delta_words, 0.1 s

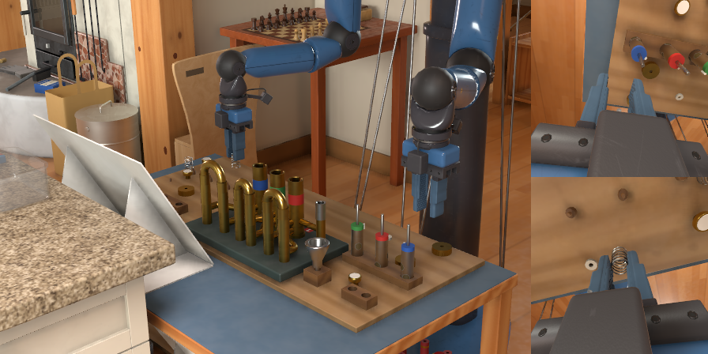R -97 754 2053, 0 100 0, -56 0 83, 21. L 277 654 1474, 0 100 0, -66 0 75, 28. Base. Camera 829, -1 37 93, 100 3 0

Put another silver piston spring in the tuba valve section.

R right 16 up 26 near 48 tipaway 0 close 4 L right 0 B500500500
